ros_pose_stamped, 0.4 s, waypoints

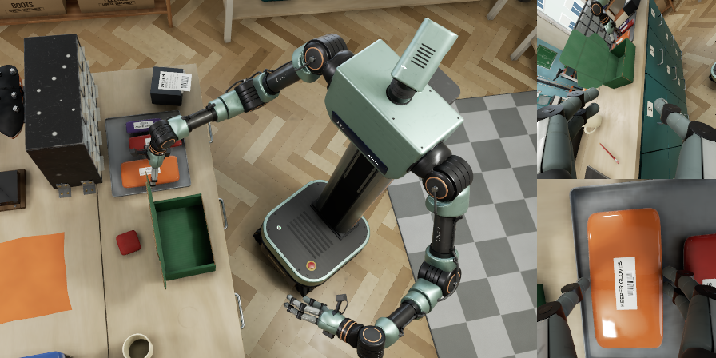R 575 -449 27, 26 -10 -96, -47 -88 -4, 99, tips 0 -59 145, 12 56 147, -12 56 147. L 511 225 231, 20 -85 -48, -64 26 -72, 75, tips 0 47 145, 12 -45 147, -12 -45 147. Base. Camera 858 254 1652, -33 -24 -91, -76 64 11
right_pose: {position: {x: 0.5755, y: -0.4485, z: 0.0273}, orientation: {x: 0.960, y: -0.243, z: 0.140, w: 0.015}}
right_gripper: {position: 0.0986}
right_thumb: {thumb_x: 0.0000, thumb_y: -0.0595, thumb_z: 0.1454}
right_index: {index_x: 0.0115, index_y: 0.0561, index_z: 0.1465}
right_middle: {middle_x: -0.0115, middle_y: 0.0564, middle_z: 0.1465}
left_pose: {position: {x: 0.5109, y: 0.2246, z: 0.2306}, orientation: {x: 0.346, y: -0.787, z: 0.501, w: 0.094}}
left_gripper: {position: 0.0748}
left_thumb: {thumb_x: 0.0000, thumb_y: 0.0466, thumb_z: 0.1452}
left_index: {index_x: 0.0115, index_y: -0.0452, index_z: 0.1467}
left_middle: {middle_x: -0.0115, middle_y: -0.0452, middle_z: 0.1467}
base: {forward: 0.0000, left: 0.0000, turn_left: 0.000}

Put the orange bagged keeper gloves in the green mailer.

right_pose: {position: {x: 0.5757, y: -0.4487, z: 0.0309}, orientation: {x: 0.960, y: -0.243, z: 0.140, w: 0.015}}
right_gripper: {position: 0.0787}
right_thumb: {thumb_x: 0.0000, thumb_y: -0.0437, thumb_z: 0.1467}
right_index: {index_x: 0.0115, index_y: 0.0440, index_z: 0.1478}
right_middle: {middle_x: -0.0115, middle_y: 0.0442, middle_z: 0.1478}
left_pose: {position: {x: 0.5108, y: 0.2247, z: 0.2306}, orientation: {x: 0.346, y: -0.787, z: 0.501, w: 0.094}}
left_gripper: {position: 0.0753}
left_thumb: {thumb_x: 0.0000, thumb_y: 0.0467, thumb_z: 0.1451}
left_index: {index_x: 0.0115, index_y: -0.0452, index_z: 0.1469}
left_middle: {middle_x: -0.0115, middle_y: -0.0452, middle_z: 0.1469}
